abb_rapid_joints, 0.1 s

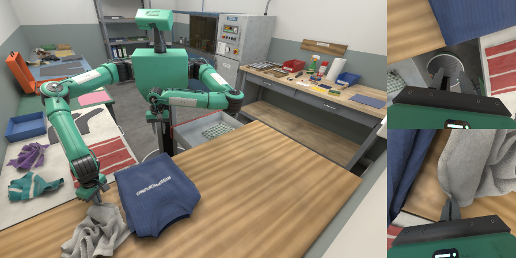R joints 91 33 -119 70 -82 62 -30, 717 -294 846, 5 -3 -100, 91 -41 6, 3. L joints 84 16 -88 117 85 -93 100, 417 -25 990, 0 0 -100, 0 -100 0, 39. Torso joints 661. Base. Camera 1205 45 1555, -81 12 -58, 13 99 3
T_ROB_R: MoveAbsJ [91.0,33.4,-118.9,70.1,-82.5,62.4,-30.4], vmax, fine, tool0;
T_ROB_R: g_MoveTo 3.1;
T_ROB_L: MoveAbsJ [84.2,16.2,-87.8,116.6,85.3,-93.2,100.0], vmax, fine, tool0;
T_ROB_L: g_MoveTo 38.7;
Set_torso [660.8];
Set_base [0.0,0.0,0.0];

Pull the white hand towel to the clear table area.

T_ROB_R: MoveAbsJ [93.2,33.9,-117.4,69.3,-80.3,66.3,-32.8], vmax, fine, tool0;
T_ROB_R: g_MoveTo 0.6;
T_ROB_L: MoveAbsJ [84.3,16.2,-87.8,116.8,85.2,-93.2,100.1], vmax, fine, tool0;
Set_base [-0.1,0.1,0.0];
